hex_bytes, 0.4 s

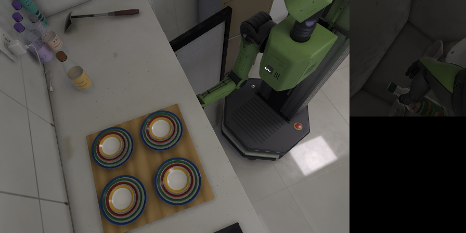R -171 1055 394, -28 0 -96, -96 3 28, 56, tips 15 11 124, 24 83 125, 6 83 126, -10 40 66. Base. Camera 1254, -10 90 42, 99 11 0

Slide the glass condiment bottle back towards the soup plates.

7F98159648008008008197FF84F7F47F37D78008007D77F3800800800800800800
